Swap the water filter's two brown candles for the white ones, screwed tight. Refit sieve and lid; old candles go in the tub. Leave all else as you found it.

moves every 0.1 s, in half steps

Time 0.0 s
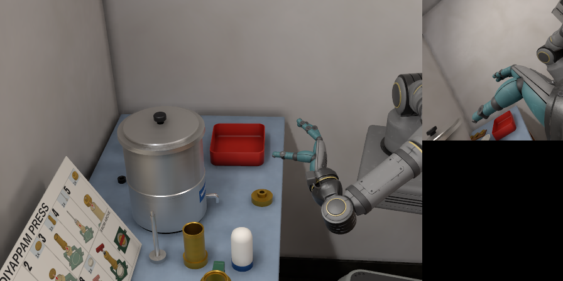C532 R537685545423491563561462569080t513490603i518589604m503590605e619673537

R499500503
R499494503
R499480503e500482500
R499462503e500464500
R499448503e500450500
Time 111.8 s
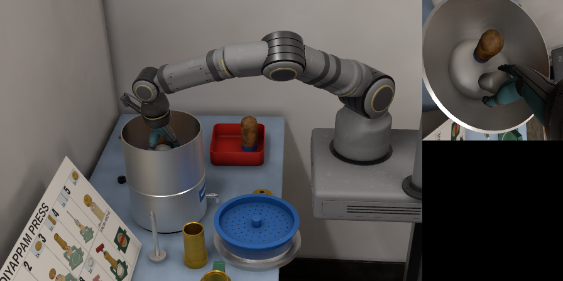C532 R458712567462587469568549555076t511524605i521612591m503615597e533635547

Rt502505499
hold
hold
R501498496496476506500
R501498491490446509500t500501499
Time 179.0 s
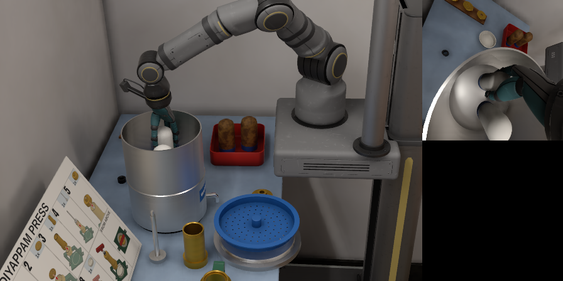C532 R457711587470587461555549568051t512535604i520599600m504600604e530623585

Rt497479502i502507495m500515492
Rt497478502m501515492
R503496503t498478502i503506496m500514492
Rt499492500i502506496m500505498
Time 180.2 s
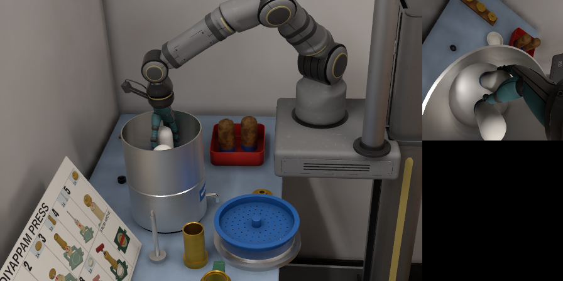C532 R458711586476584452537554575073t512527605i521610592m504615597e531621586

R517500494497384503500
R523500499500368500500i499505495
R525498505500364500500t500501500i499501499
R523500512500362500500i500499500
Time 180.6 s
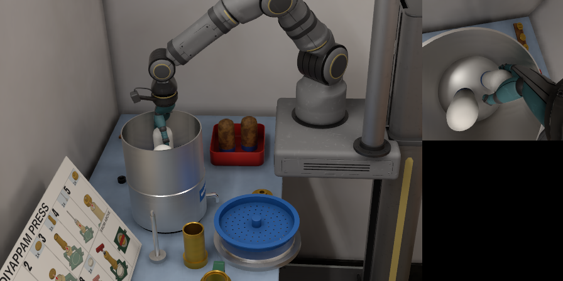C532 R464711585520584449469554578075t512526605i521614589m503615597e532617592

R520498517500362500500i500498502
R517500520500362500500
R514500523500362500500
R508500525500362500500t500499500e491498524
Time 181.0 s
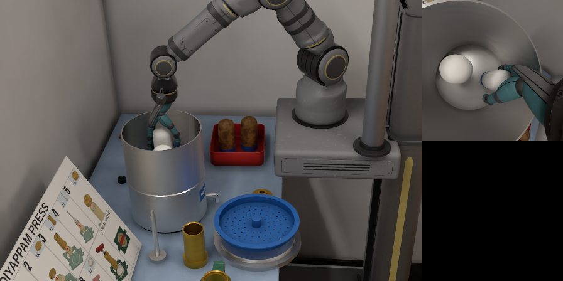C532 R468711590552584484420554525073t512527605i521612591m503615597e532615599

R502498527500362500500
R497498524500362500500t500498500
R492500526500362500500t500499500
R486500523500362500500
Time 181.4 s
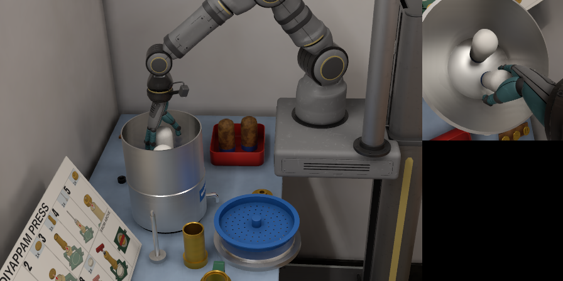C532 R467711596545584530430554453075t512526605i521612591m503615597e529616604

R481500521500362500500
R480500515500362500500t500501500
R478500509501362502500
R476498504501362502500
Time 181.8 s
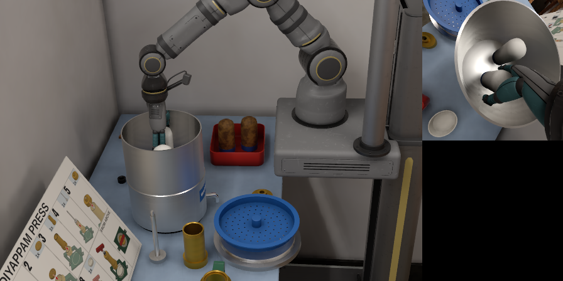C532 R462711599504584554492554416074t512526605i521612591m503615597e525617608

R475498500500362500500
R475498495500362500500
R480500490500366500500t500499500
R487500485496386495500
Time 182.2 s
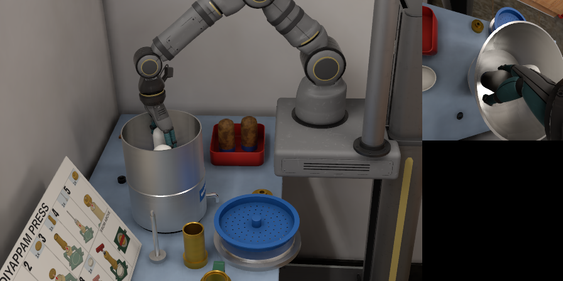C532 R456711597462584538559554440074t512526605i521612591m503615597e523619611

R493500485493414492500e487512504
R499500490493450492500
hold
Rt500501500
